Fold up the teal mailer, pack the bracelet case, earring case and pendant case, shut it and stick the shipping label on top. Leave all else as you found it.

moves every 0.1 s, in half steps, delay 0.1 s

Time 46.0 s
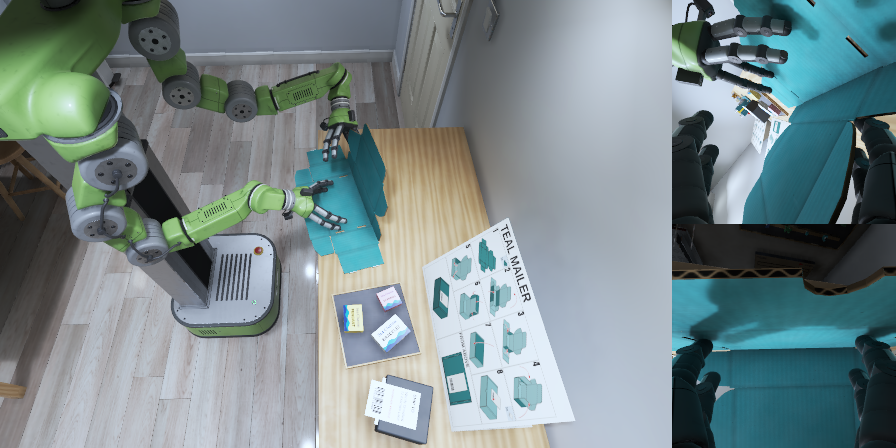C559 R499746412582552524472500596126t518426646i518575647m482574647r482426647e380711361 L511724442512547412569559541126t520573647i518426647m482426647r482574647e428700477

L508516554
Lt499501500
Rt503507502 L501502502
hold
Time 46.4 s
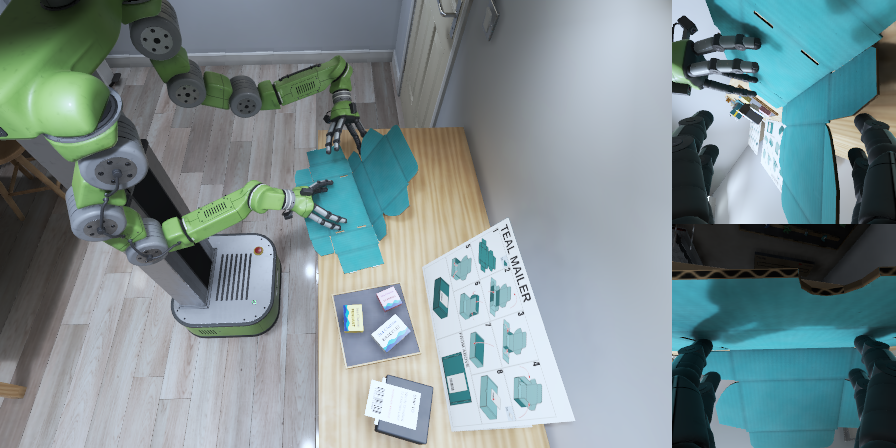C559 R499746412582552524472500596126t518425647i518574647m482574647r482426647e380711361 L513726451515549414573554543126t519574647i518426647m482426647r482574647e431699480

hold
Rt503506502
hold
hold
L502500499
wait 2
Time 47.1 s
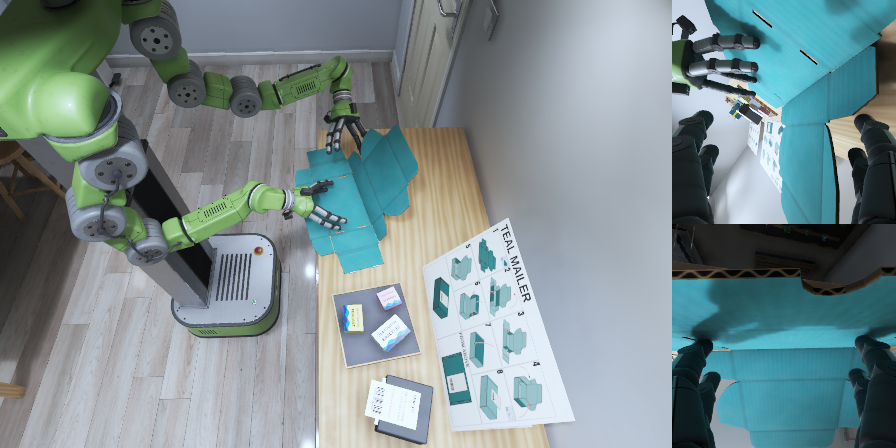C559 R499746412582552524472500596126t518426647i518574646m482574647r482426647e380711361 L513726451515549414573553543126t519574647i518426647m482426647r482574647e431699480

hold
R510498499495502516500i500497502 L490510537513504494500t500495500i500506500m500506500r500494500
R522480497491504530500 L480518570523508488500t500489500i500511500m500511500r500488500
R528476495491504537500t502504501 L480522572529512486500t500489500i500511500m500511500
R526482489491502537500t499497499i500500499 L485522548530516488500t500491499i500511499m500511499r500490499
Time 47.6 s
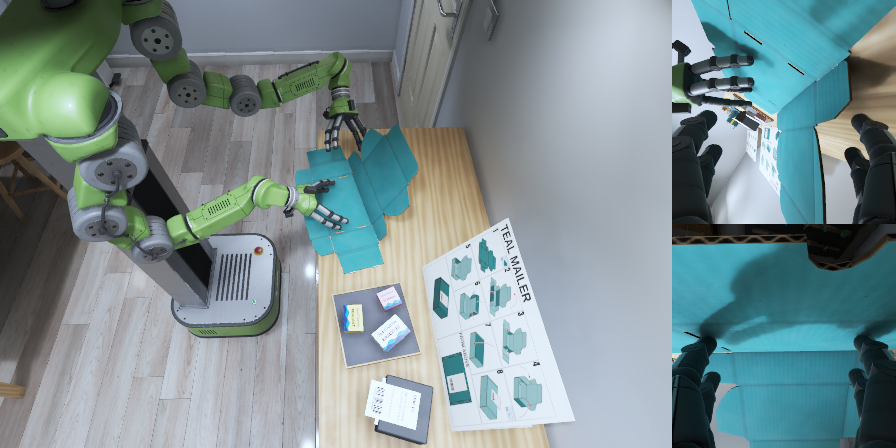C559 R501745411577560521473501596126t521430648i518573648m482574647r482426647e385711363 L511728458515555418576547545121t519569647i518432647m482432647r482568647e430699482

R524490483491500537500t498495499i500502499 L488520525532518489500t500494499i500511499m500511499r500490499
R523494481491500537500t498495499 L490518514532518489500t500495500i500511500m500511500r500489500
R525498481491500535500t498498499i500502499 L491520510532518489500t500494500i500512500m500512500r500488500
R525500481491500535500 L491520510530518490500t500493500i500512500m500512500r500488500
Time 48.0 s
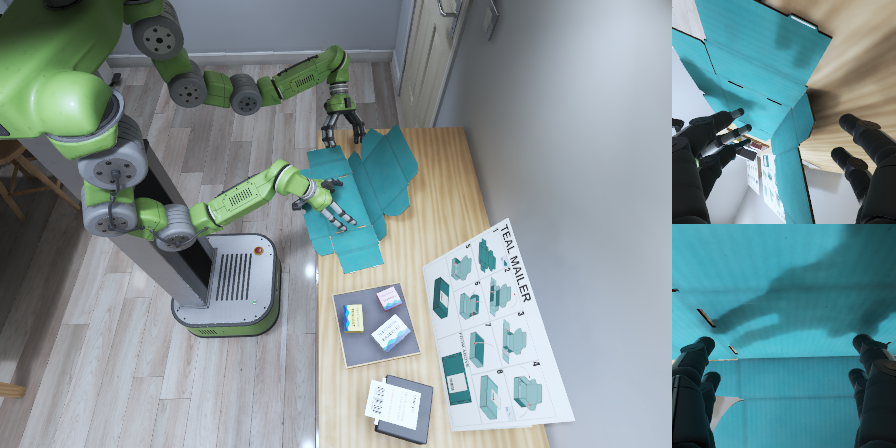C559 R506743409562577517474500597126t520427648i518573647m482574647r482426647e399709370 L509733466512569428583532545099t518559647i518444646m482444646r482557647e430699482

R526500483491500535500 L491520510530520490500t500492500i500505500m500505500r500495500
R526500483491500535500 L491520510530520490500t500492500i500505500m500505500r500495500
R526500483491500535500 L491520511530518490500t500492500i500502500m500502500
R525500481491500535500 L492522507530518488500t500501500i500507500m500507500r500494500
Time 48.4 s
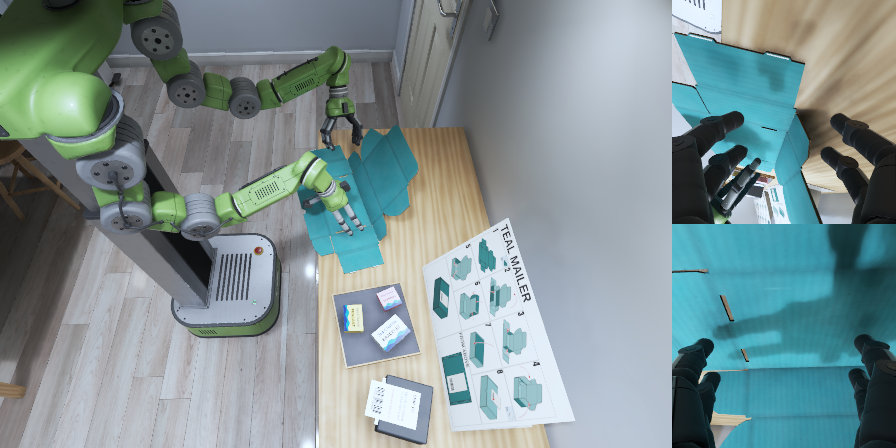C559 R511744405538592511474500597126t518426647i518574647m482574647r482426647e416703375 L507738469509583446592515537079t518550647i518455647m482455646r482546647e429700479

R525498481491500535500e593462519 L497528497528518488500t500491500i500520498m500520498r500479498e494508489
R525502481491500535500 L501532485523514492500t500498500i500500501m500500501r500499500
R524514483490500533500 L506522485515508495500t500493500i500504500m500504500r500495500
R520526485493500528500 L504510494t500501500i500489501m500490501r500510501
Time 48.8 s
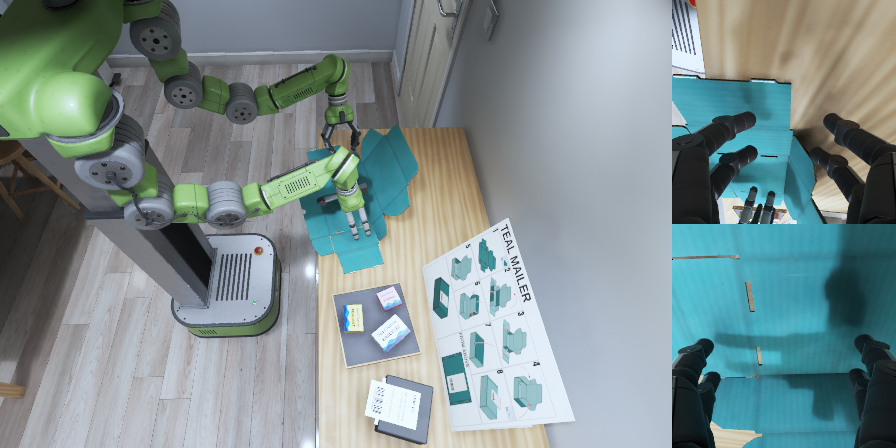C559 R516744401514599504474500596126t518426647i518574647m482574647r482426647e434695379 L507744469509592461596502527059t518542647i518468646m482468646r482533646e427702476

R509526490495500516500e538480506 L506500500i500494500m500494500e509508501
R501522497e516498503 L506498498e509506501
R496520499e503502501 L511496475e515502495
R496522499 L509496452
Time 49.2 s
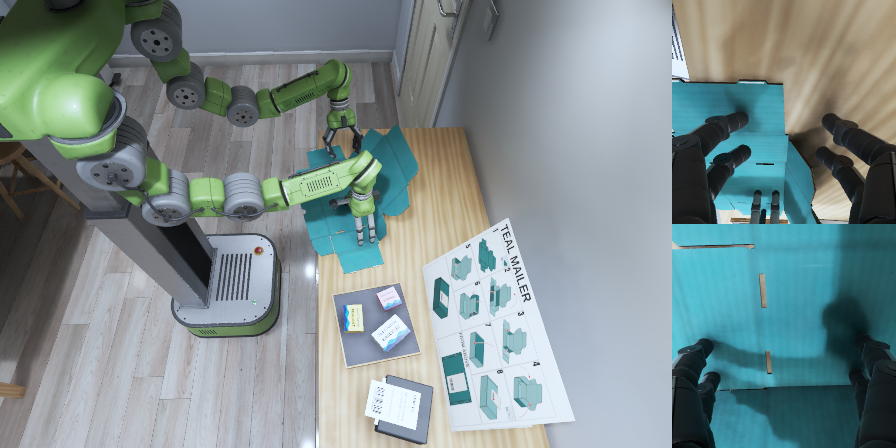C559 R519749399500600500474500597126t518426647i518574646m482574647r482426647e443691380 L508746468510593464597500526068t518543647i518459647m482459647r482541647e428704475

R496524499 L480500454
L446502466
L435502465
L443500458
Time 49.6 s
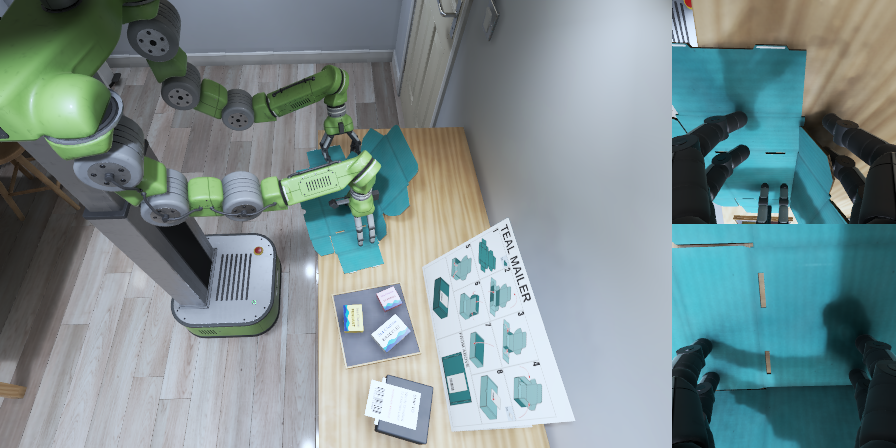C559 R519749399501600500474500596126t518426646i518574646m482574647r482425646e444690381 L504745460510593464597500526070t518543647i518458647m482458647r482544647e424705472

Rt500501501i500499501m500501500 L462500445
Rr500501501 L481502437
L499502435r500497500
Rr500502501 L513502440r500496499
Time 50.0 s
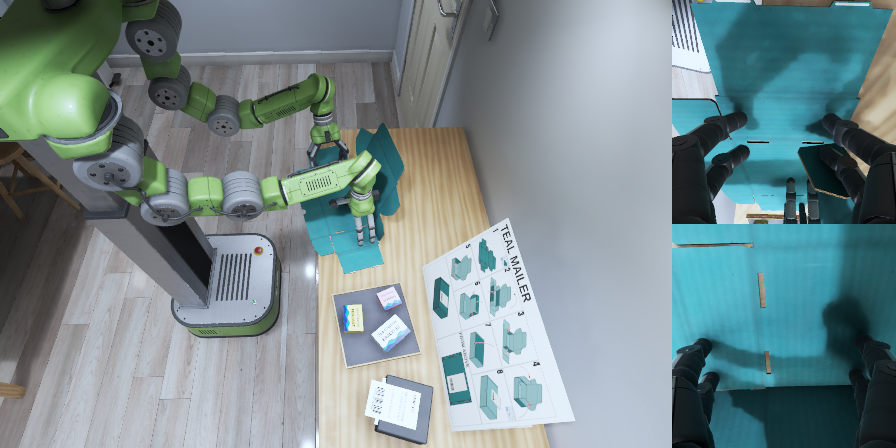C559 R519749399501600500474500596126t519425646i518574647m482574647r482425646e444690381 L496745450511593464596499527070t518543647i518458647m482458647r482545647e416708469

L528500452
L535500465
Rt500502500 L537498479
L531500492r500501500
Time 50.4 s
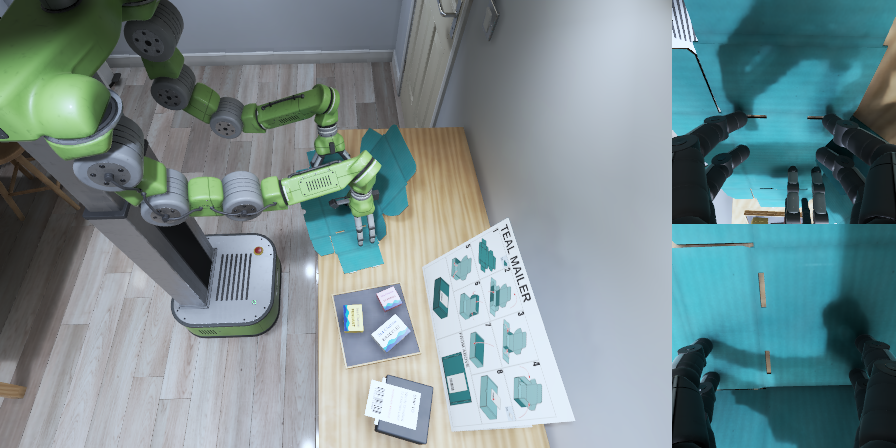C559 R519749399501600500474500596126t519426647i518574647m482574647r482426647e444690381 L500746440510593464597500526070t518543647i518458647m482458647r482540646e420707466

Rr500502500 L500500513r500502501
L470498536
Ri500498501 L459492567r500503501
L467486583500498500500r500502500
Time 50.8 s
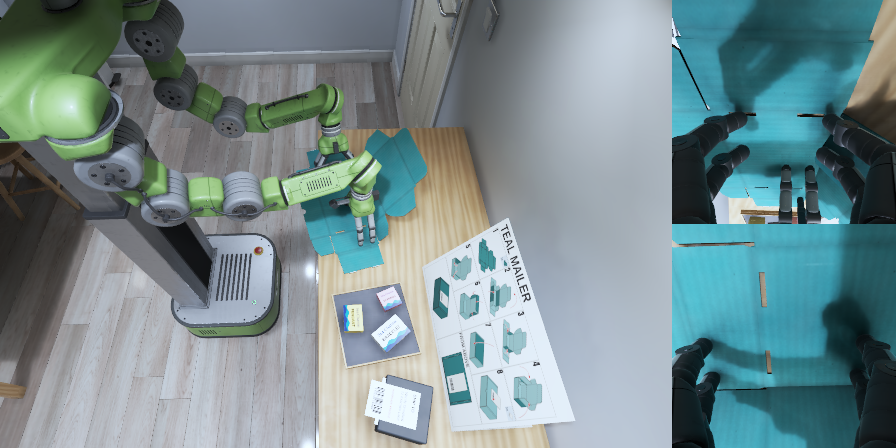C559 R519749399501600500474500596126t519426646i518575646m482575647r482426646e444690381 L502745441510593464597500526070t518543647i518458647m482458647r482541646e420707467

L471484558503484501500
Rt499502502i500497501 L473484520504470501500
Rr500502501 L473486496507464502500
L473486490507462502500
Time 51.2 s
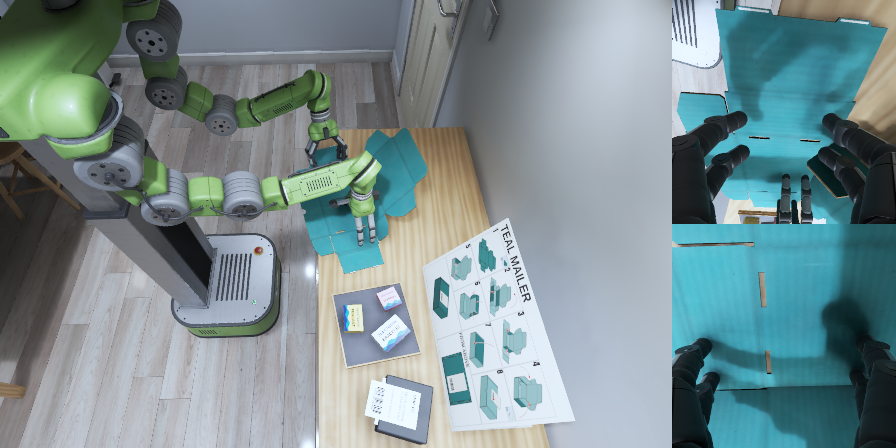C559 R519749399501600500474500596126t519425646i518575647m482574647r482426646e444690381 L494742453514593466593499536070t518543647i518458647m482458647r482543647e413707469

Rm500500499 L474486492507462502500
L474486492504462501500
L474486492504462501500
Rr500502502 L473486490506462500500
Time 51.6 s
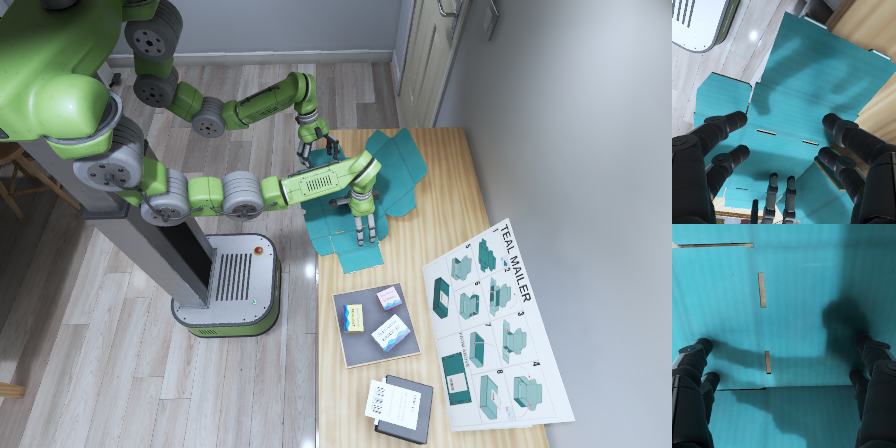C559 R519749399501600500474500597126t518425647i518574646m482574646r482426646e444690381 L489739452522594475580497560070t518543647i518458647m482458647r482543647e404708467

Ri500497501 L473488490506462500500
L473492488504462501500
Rt499503500m500500501r500503501 L471496478502462499500
L473502469501460496500
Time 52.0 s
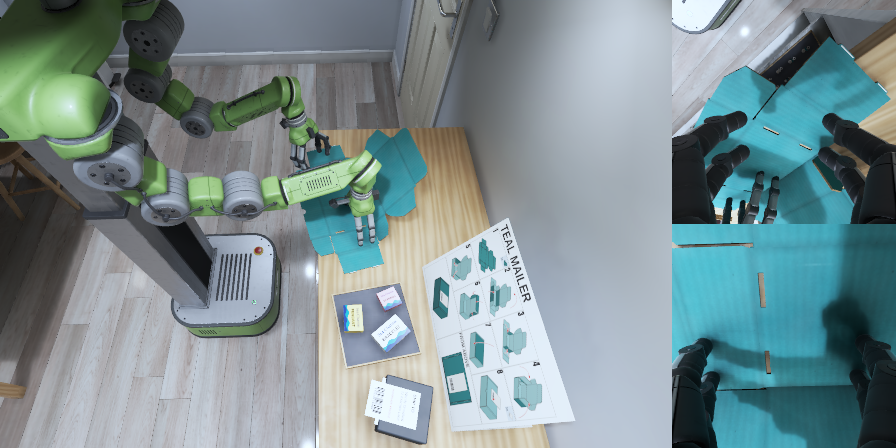C559 R519749399501600500474500597126t518425647i518574646m482574646r482425647e444690381 L483737450528595486560495580070t518543647i518458647m482458647r482543647e396707467

L472508461497462492500
Ri500496502 L468514456495464491500
L467516452495464491500
Rm500499501 L469518452495462491500
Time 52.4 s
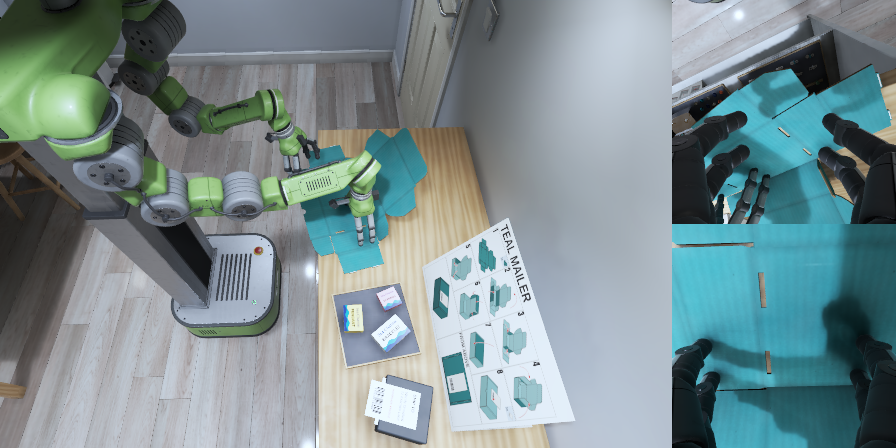C559 R519749399501600500474500597126t518426646i518575646m482575646r482426647e444690381 L477738443535593493536493593070t518543647i518458647m482458647r482543647e387708469

Rt500504502 L471518451494464489500
L471518451494464489500
L469518452495464491500
Ri500495502m500499500 L469518452495462491500
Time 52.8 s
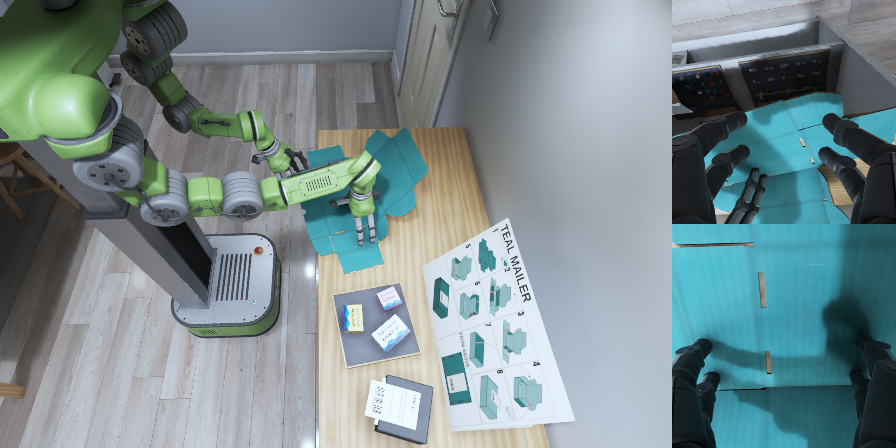C559 R519749399501600500474500597126t518426646i518575646m482575647r482426647e444690381 L471741433543590501509495599070t518543647i518458647m482458647r482543647e383708473

L471520451494462489500
Rm500498500 L470526449494466487500
Rr500503500 L471550451497474484500
L474568454500482481500
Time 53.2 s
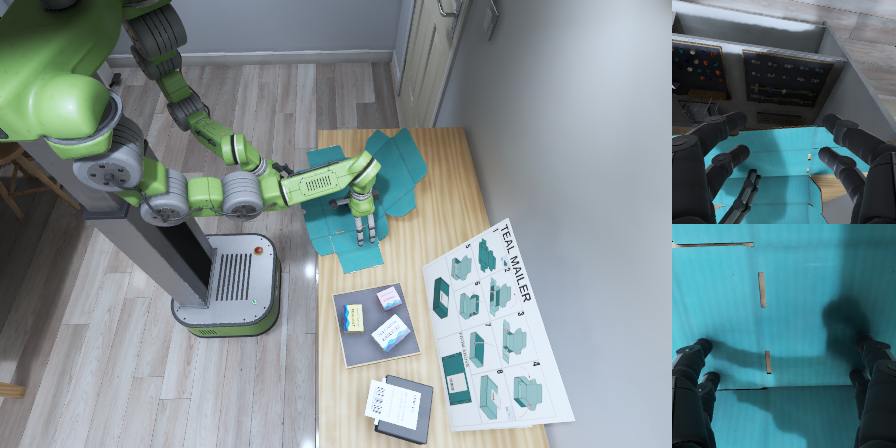C559 R519749399501600500474500596126t518426646i518575646m482574647r482426647e444690381 L465744424548587509485498599070t518543647i518458647m482458647r482543647e386708474

L484552472501490485500
Rr500503501 L494520489
Rt500505502
hold
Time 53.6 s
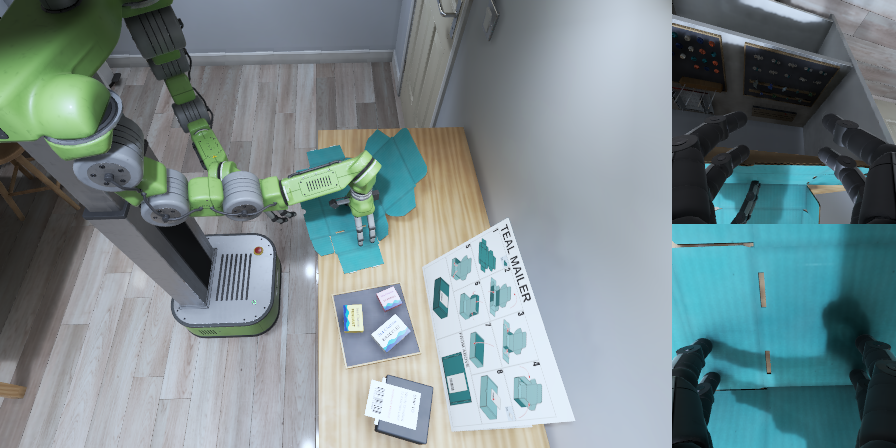C559 R519749399501600500474500596126t518425646i518575646m482574646r482426646e444690381 L461754417556581516473500596070t518543647i518458647m482458647r482543647e388710474

Ri500494503 L503504501
L516518503
Rr500502502 L528532507
Ri500494502m500498501 L535540509
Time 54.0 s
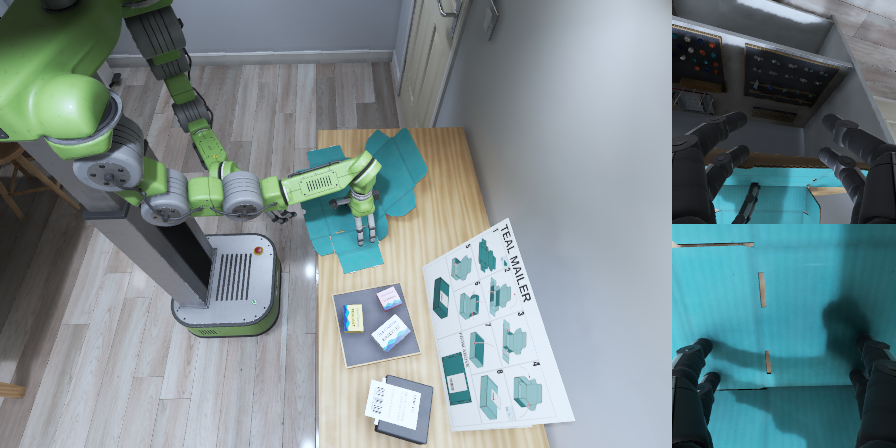C559 R519749399501600500474500596126t519426646i518574647m482574646r482426646e444690381 L462756417556581515474500597070t518543647i518458647m482458647r482543647e388710474

L535538509
Rt499505502 L530518509
L525496506
L516480503
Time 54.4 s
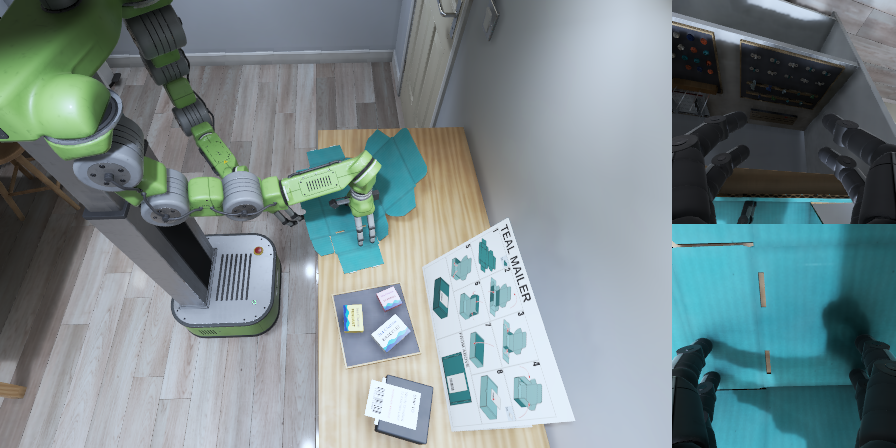C559 R519749399501600500474500596126t519425646i518574647m482574646r482426647e444690381 L468763419556582515474500596070t518543647i518458647m482458647r482543647e389712472

L506474500
Rt499506502m500498501 L504470501
L506466500r500499500
Rr500503500 L511456502499500504500
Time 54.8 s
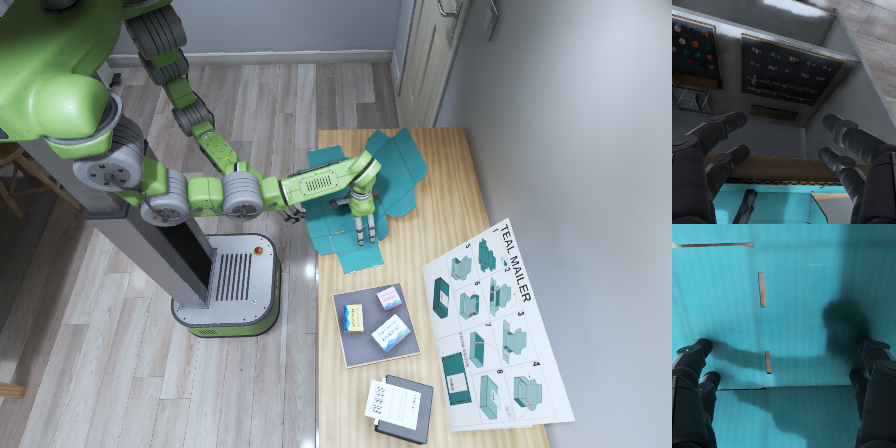C559 R519749399501600500474500596126t518426646i518574646m482574646r482426647e444690381 L470759419556582515474500597070t518543647i518458647m482458647r482543647e389711471

L516448503498500507500
Ri500493502 L525446504498500511500m500498500
L532448506496500514500m500498499
Rr500502501 L537456509496500514500
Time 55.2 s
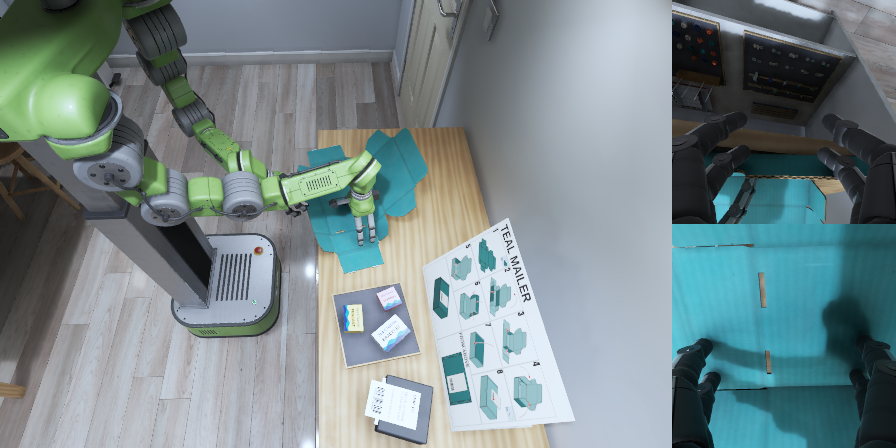C559 R519749399501600500474500597126t518426646i518575646m482574646r482427646e444690381 L472749420552584514474500597070t518543647i518458647m482458647r482543647e391710469

Rt500506503i500493503 L539466508496500514500
L541476509496500514500m500498500r500501500
L545482508496500514500m500498500
L545490508498498511500
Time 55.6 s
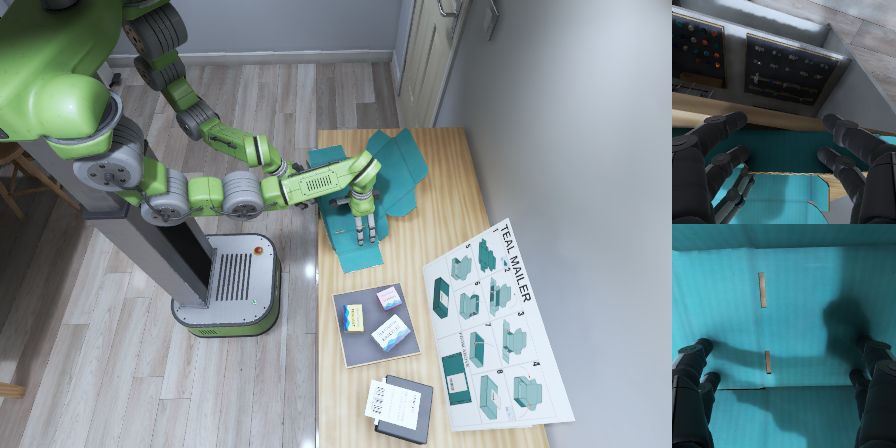C559 R519749399501600500475500597126t518426647i518574646m482574647r482426646e444690381 L478743422544589511474500597070t518543647i518458647m482458646r482543647e397707463

L544498510499498509500m500497500
Ri500493503r500501501 L539506510498500507500
Rt500506501 L535512509498500505500
L530518509499498504500
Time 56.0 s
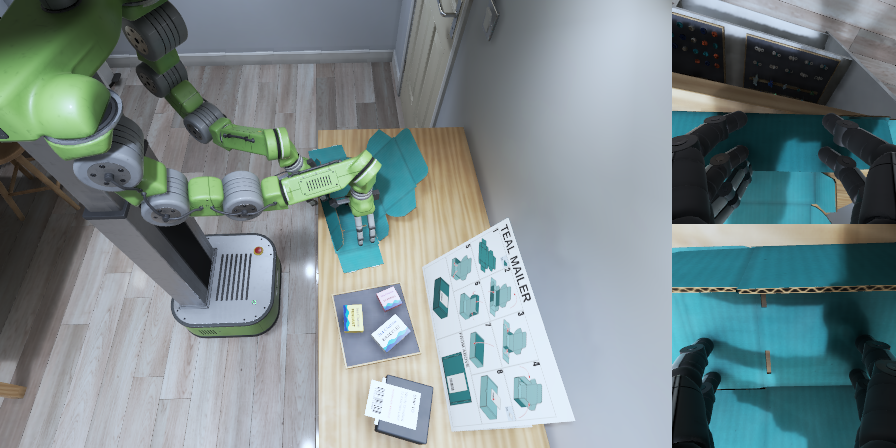C559 R519749399501600500475500597126t519426647i518574646m482574647r482427647e444690381 L487742424536593510474500597070t518543647i518458647m482457646r482543647e404706459

L521516506499500504500r500499500
Rt499506502i500492503 L493500498m500500501
L465486491501498497500
L442490484
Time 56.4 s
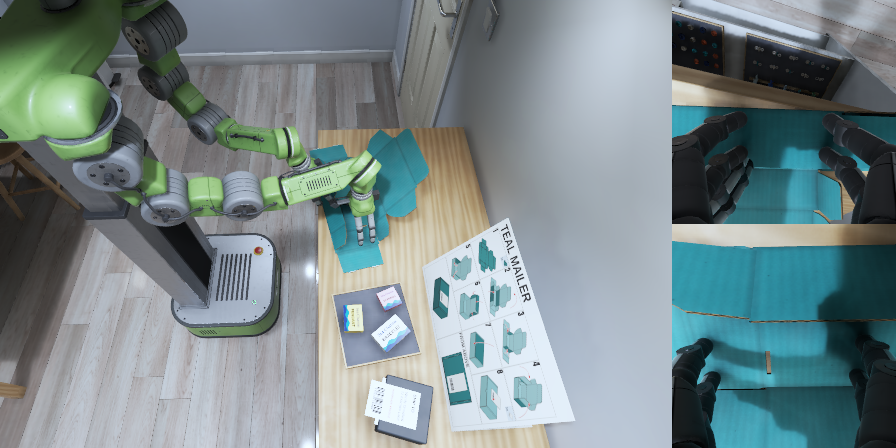C559 R520749399502600500475500597126t519426646i518575647m482574647r482426647e444690381 L490743425534594509475500597070t518543647i518458647m482456646r482543646e406705459

R488520496 L434500487
R471502484502498495500 L436510509498500511500m500501501
R449484469504498488500i500492502e426542475 L443512538493500523500m500501500
R427484453506498479500e445532481 L453504567492500532500m500502500e481506519
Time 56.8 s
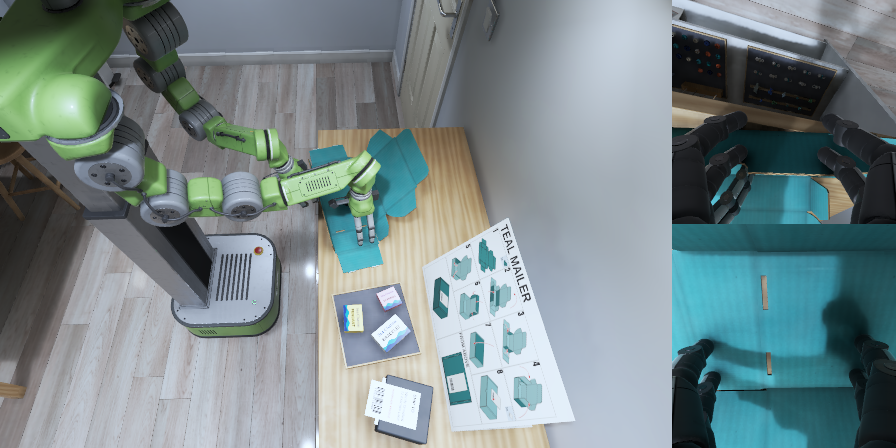C559 R519749399502600500475500597126t518427647i518574647m482574647r482426647e442691380 L479741423535593509474500597070t518543647i518458647m482455647r482543647e398705463

R419492447506500475500t501499500i500499500m500501500r500499500 L460496586493500534500
R438516462506500481500t501496498i500506498r500499499 L467494594493500534500
R471532483503500490500t501495498i500507498m500501499 L468498598494500532500
R497528497i500506498 L470510597496500520500
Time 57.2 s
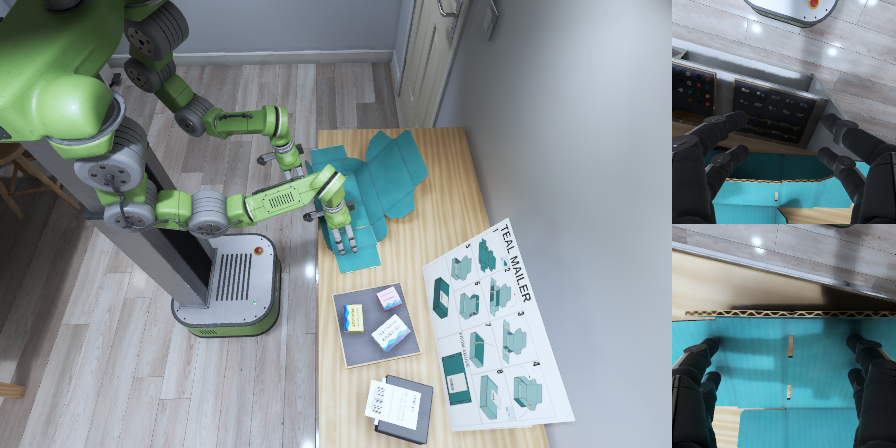C559 R505748389516599505474499597123t518430648i518569648m482574647r482426647e420700373 L469742439512599502474501597070t518543647i518458647m482457647r482543647e394704466

R498526501t501497500 L481520593
Ri500502499m500501500 L520518569502500495500
Rt500498500 L560510545507500485500
L578504524507500483500
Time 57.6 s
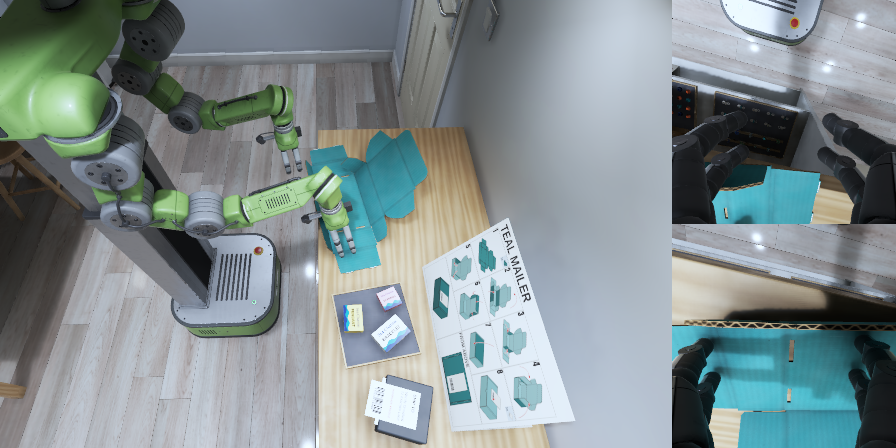C559 R505748389517598504474500597126t518426647i518574646m482574646r482426646e420700373 L465744457505600500474501597070t518543647i518458647m482457647r482543647e390704468

Ri500502500 L575502510504498488500
L567502505
L563500500
Ri500499501 L561500488m500499499
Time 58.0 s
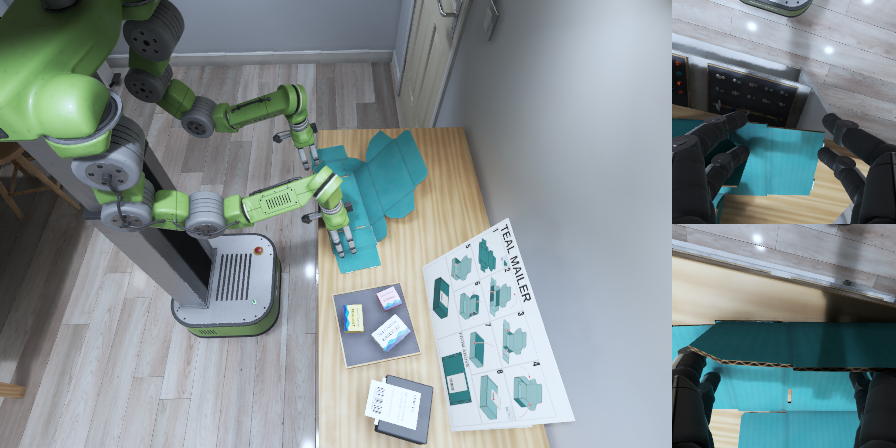C559 R505748389517599504474500597126t518425647i518576646m482574647r482426646e420700373 L480745461513599503474500597070t518543647i518458647m482458647r482543647e400707467

L558500472
Rt501500500i500498501 L544500455
L529498442m500498500
R495524498i500497501 L517500437
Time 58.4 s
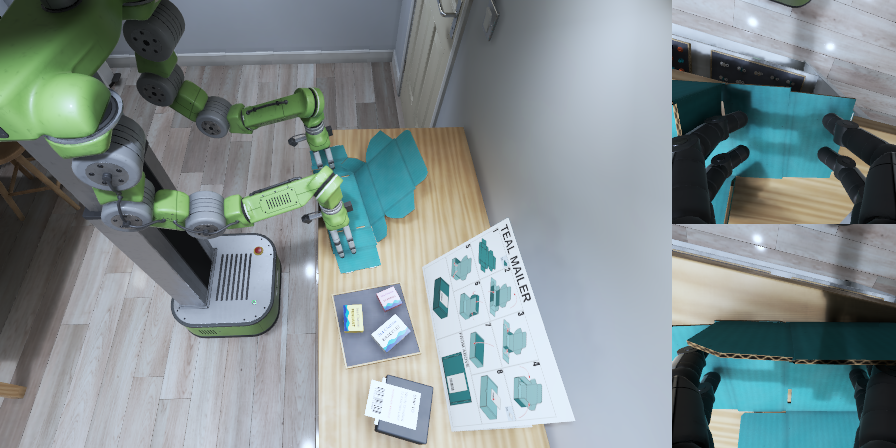C559 R505748389517599504474500597126t518425647i518576646m482574647r482426646e420700373 L492745456513599503474500596069t518543647i518458647m482457646r482543647e411705465

Rt500501500 L508500442i500498499m500500501
Ri500496501 L495500453
L486500467m500501500
L492500507i500498500
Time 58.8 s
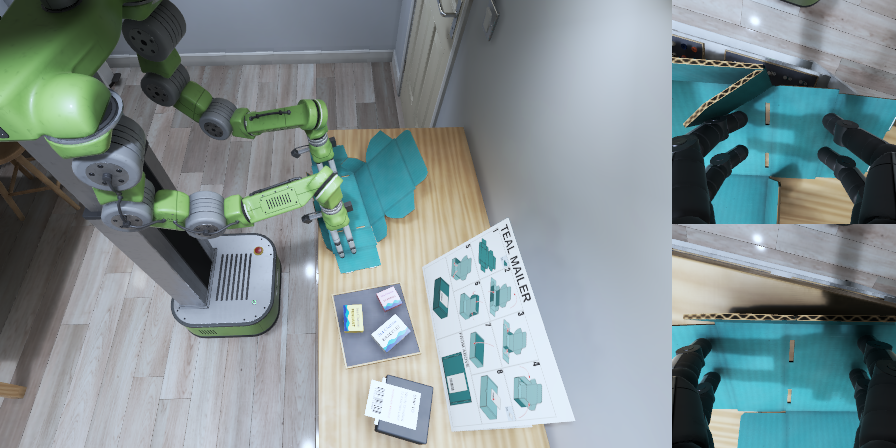C559 R505749389517599504474500597126t519425646i518576646m482574647r482426646e420700373 L493745445514599504473500596069t518543647i518458646m482456647r482543647e414704461

Rt500502501i500495502 L502498550
Ri500494503 L495490578
Rt501502501 L482480582
Ri500493503 L485484554i500501500
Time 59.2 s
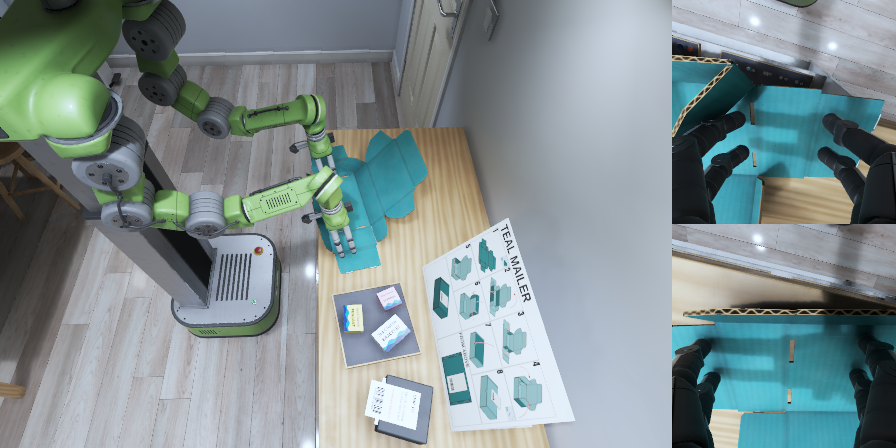C559 R505749389517599504474501597126t518425646i518577645m482574647r482426646e420700373 L492744452514599503474501596071t518543647i518456646m482457647r482543647e411704464

Rt501503501 L494492519
Ri500493503
Ri500492503 L501500497
hold
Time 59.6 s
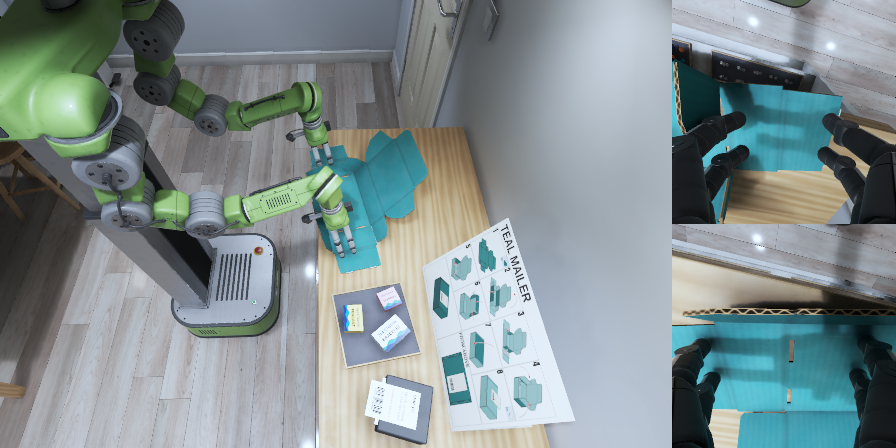C559 R505749389517599504474500597126t519425646i518576646m482574647r482426646e420700373 L490742459514599503474501596070t518543647i518457646m482457647r482543647e409704465

Rt500504502 Lt500499500i500501500m500501500r500499500
R495518498i500491503 L499472496t500493500i500507500m500507500r500493500
R495512498i500490504e496516499 L495436491t500488500i500512500m500512500r500488500
R497510497502496499500 L490426470502498499500t500488500i500512500r500489500e508472493
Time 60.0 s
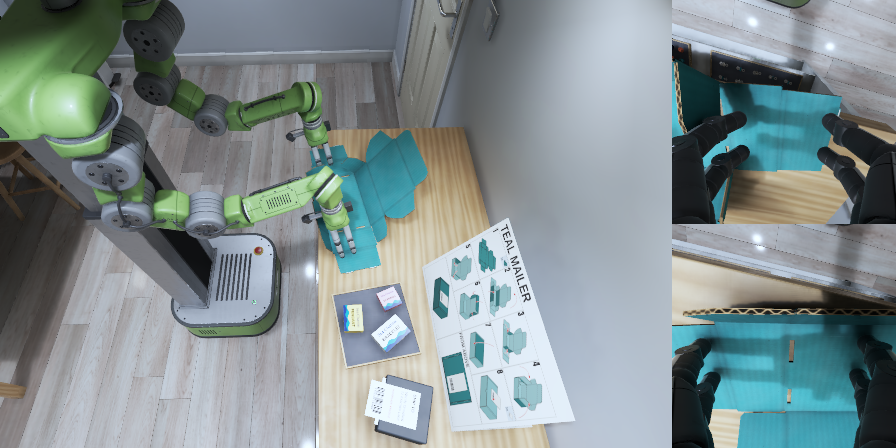C559 R505749389516599504474500597126t518425646i518576646m482574647r482426646e420700373 L489740459514599503474500596068t518542647i518458646m482459647r482541647e409703465

R501510497502492499500t501505502i500490504 L484442440501498497500t500495499i500508499m500508499r500492499e504474486
R505510496502490499500t500505502e497500499 L480464416t500499500i500501500m500501500r500499500e496476482
R505510496502488499500t499505502i500490503e504508499 L478482406501500497500t500497499i500503499m500504499r500496499
R503516497 L480496403t500488498i500515497m500515497r500485497
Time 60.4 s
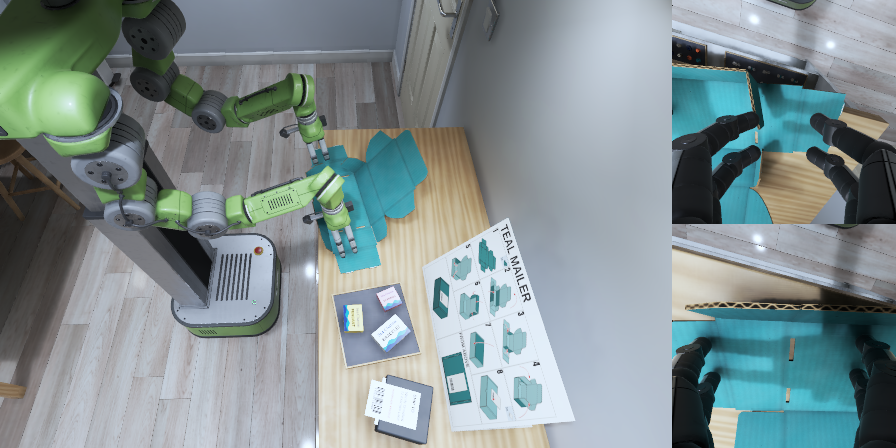C559 R506748389516599505471500596126t520425646i518575647m482574647r482426646e421700373 L487728449516599504473500596047t518532646i518469646m482469646r482531646e409698463

R499522498501498497500t498505502 L482502403499500498500t500499500i500500501m500501500r500499500
R497524499 L483506402i500498501
R497524499502500499500 L484512404t500506501
Ri500490504 L489512430m500496501r500504501
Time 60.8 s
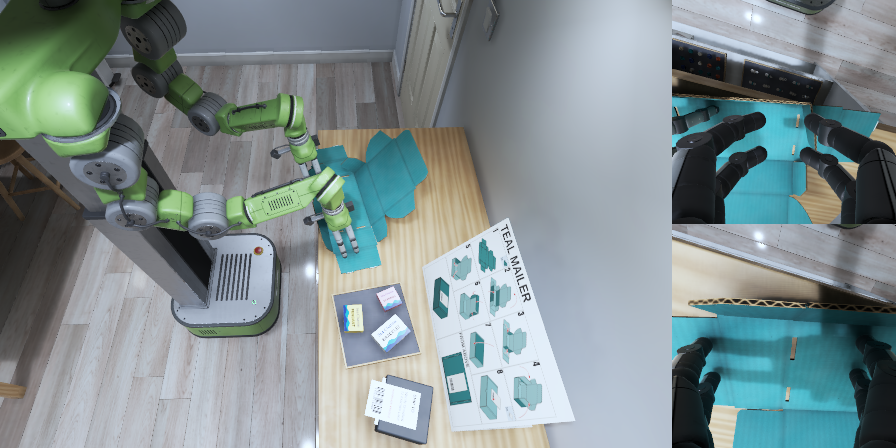C559 R506748389517598505469500595126t519426647i518575646m482574647r482426646e422701373 L483727429517598505473500596039t518528646i518473646m482474646r482526646e410696458

L498506469
hold
Rt498505502i500489504
hold
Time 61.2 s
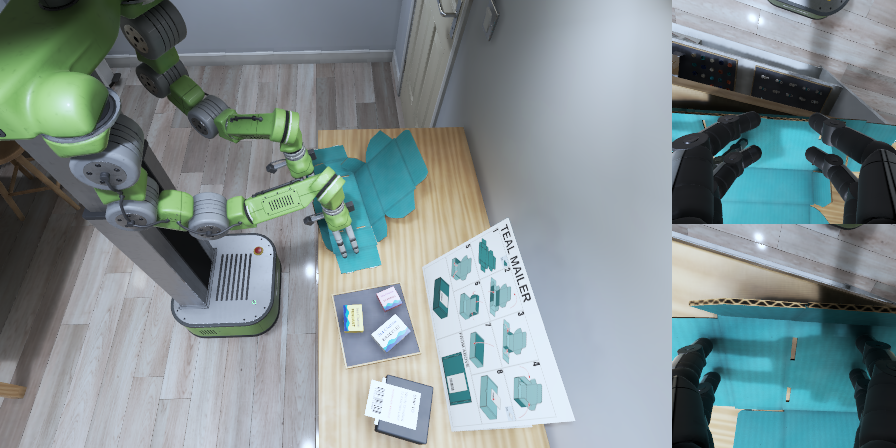C559 R506748389516599505469500595126t519426647i518575646m482574647r482426646e422701373 L481729420517598505473500596044t518530646i518470646m482470647r482530647e411696455

hold
L504502499
Ri500489504 L506504500
hold
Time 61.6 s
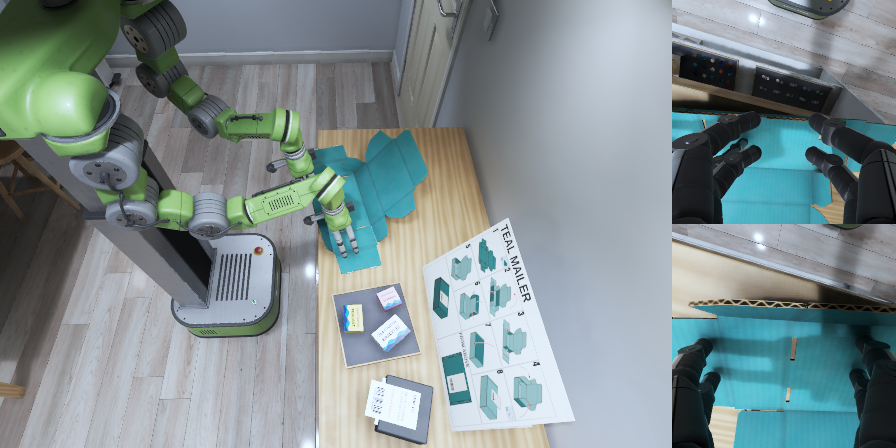C559 R506748389516599505469500595126t518426647i518575646m482574647r482426646e422701373 L481729420517598504473500596044t518530646i518470646m482470647r482530647e411696455

hold
hold
Rt500506501i500491502m500496500r500505500 L505540502499506504500
Rt500510500i500489500m500490500r500510500 L509576508499510509500
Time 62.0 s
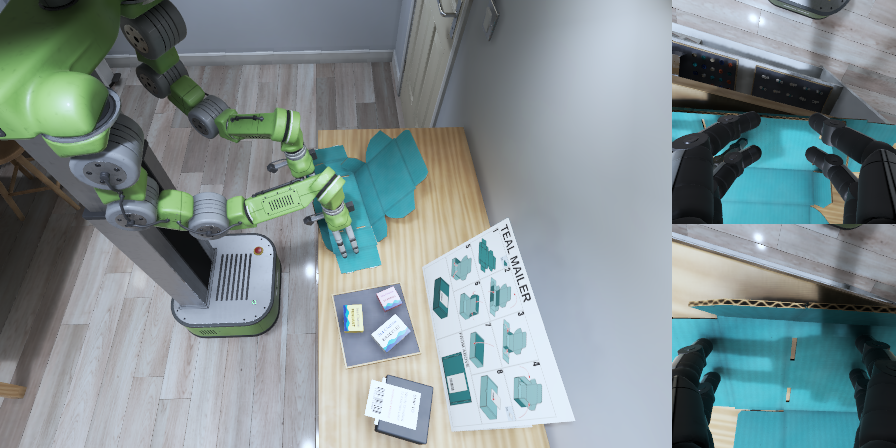C559 R506748389516599505469500595126t518426647i518575646m482574647r482426646e422701373 L482729420517598504473501596044t518530646i518470646m482470647r482530647e411696455

Rt500513500i500487500m500489500r500512500 L516580509497508516500
Rt500514501i500485501m500489499r500512500 L524560509493504523500
Rt500516502i500481503m500489499r500512500 L527546505491502530500
Rt500517503i500478504m500489500r500512500 L523540505492500532500
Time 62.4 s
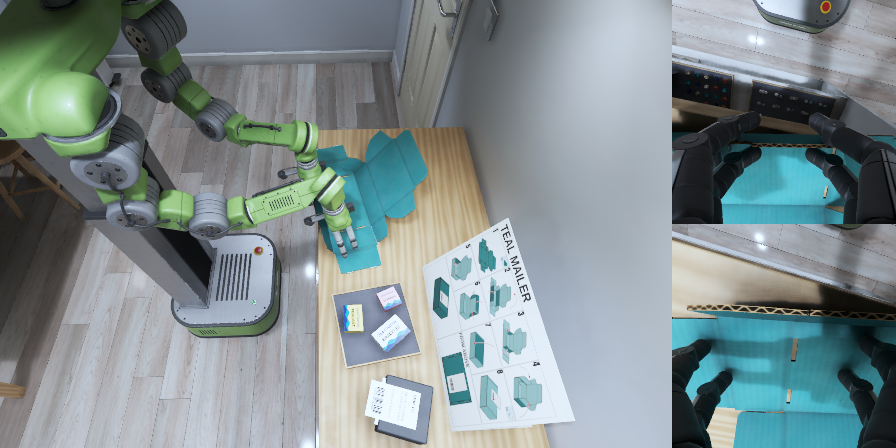C559 R506749389516599505469501595126t519426643i518576642m482561647r482440647e422701373 L485744422503600501478500598044t518530646i518470646m482470647r482530647e414699455

Rt500517503i500478504m500488500r500512500 L513534502495500523500
R498514501502500499500t500516503i500478504m500487500r500511500 L503528501
R506478504502506499500t500516503i500479504m500495500r500505500 L497524503t500499500
R516442505502508499500t500515502i500479503m500495500r500504500 L497524503r500499501
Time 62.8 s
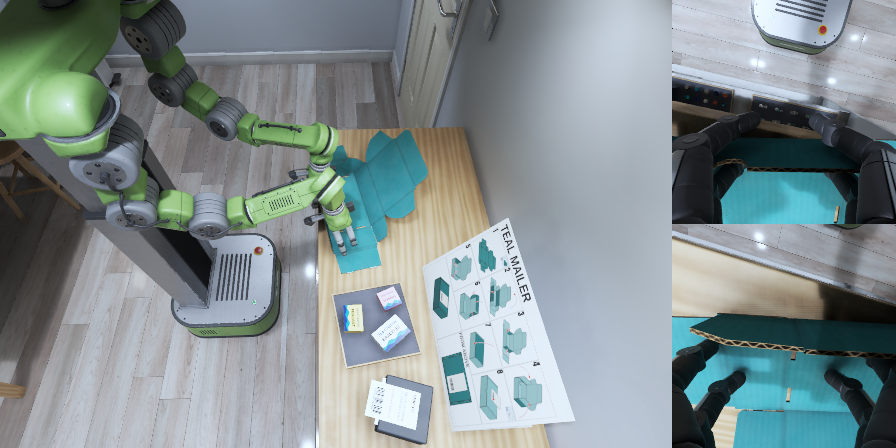C559 R506749389516599505469500595120t518432644i518568643m482549647r482453647e422701373 L487748422491600498478500597044t518530646i518470646m482471646r482531646e423696454

R528426495504496499500t500509501i500484501m500497500r500502500
R525444481504478501500t500507500i500494500m500497500 Lm500499502r500499502
R520466472503466501500t500508500i500494500
R517480471503462501500t500499500m500498500r500502500 Lr500498502
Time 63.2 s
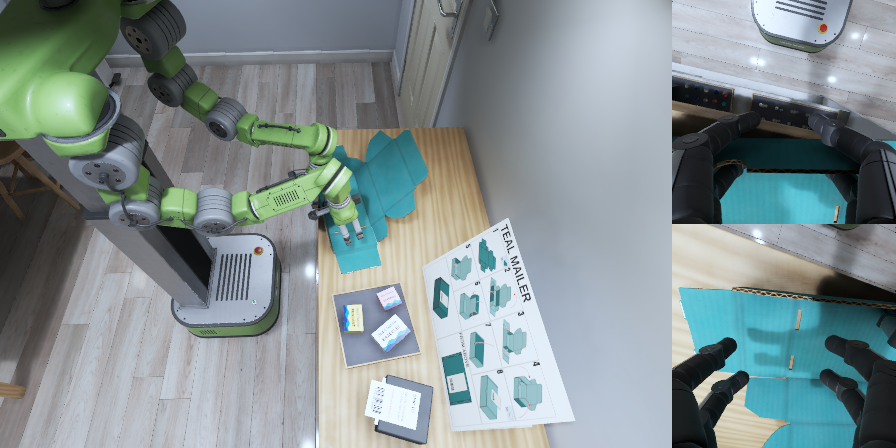C559 R510736387515598508462498593080t519450647i518546646m482543647r482456647e427696373 L487748422492600498478500597044t518530646i518470646m482471645r482531645e422697454

R516488471503462501500t500509500i500480499m500482498r500518498 Lm500498502r500498502
R516490471503462501500t500501500i500499500m500499500r500501500
R514490472503462501500t500505500m500503500r500497500 Lt500500501m500498503r500498503
R514488472503462501500t500501500 Lm500497503
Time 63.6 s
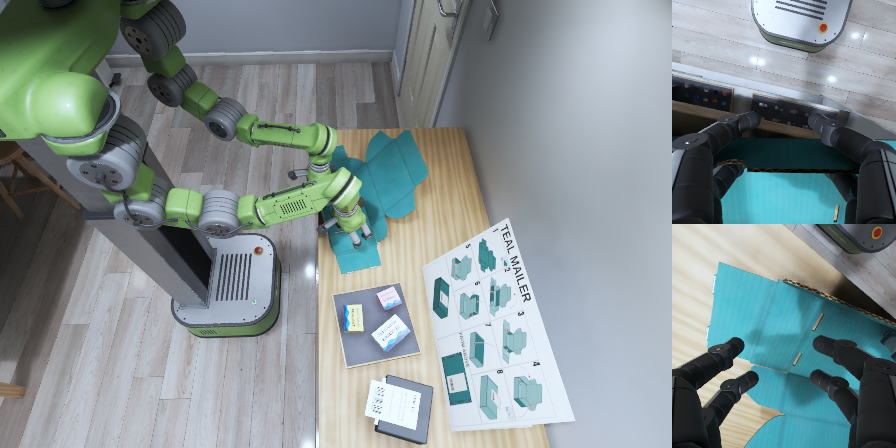C559 R513733381512598514438496579065t519455647i518536646m482535646r482464646e432694370 L487748422492600498478500597043t518530646i518470646m482471646r482531646e422697454

R516492473504464501500 Lr500497503
R517494475504464501500
R518500477504464499500
R519504481506464498500 Lt500500499
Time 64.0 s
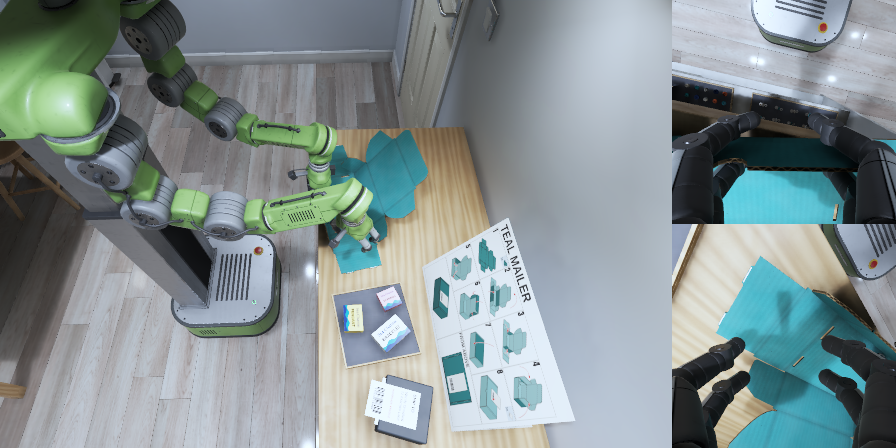C559 R515731376508598519422494562071t519457647i518543646m482543646r482457646e437691367 L487748422493600498478500597044t518530647i518470646m482471647r482530647e422697454

R521510482506462498500 Lm500496501r500498501
R523512486507462496500 Lt500501499
R523516488507464496500
R521516488507466496500
